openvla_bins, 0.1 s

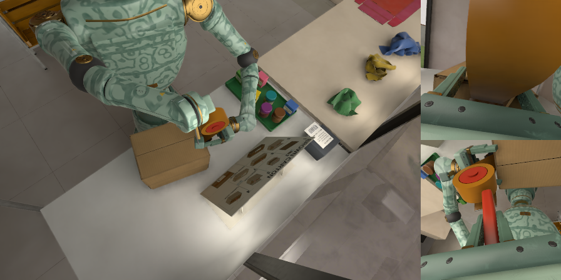R -43 -92 709, 3 -15 99, -91 41 8, 22. L -35 -26 881, -90 25 -36, -38 -86 35, 90. Base. Camera 1765, 5 -39 -92

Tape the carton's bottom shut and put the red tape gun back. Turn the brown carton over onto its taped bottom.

125 128 124 129 130 127 0 128 128 128 128 128 128 209 128 128 128
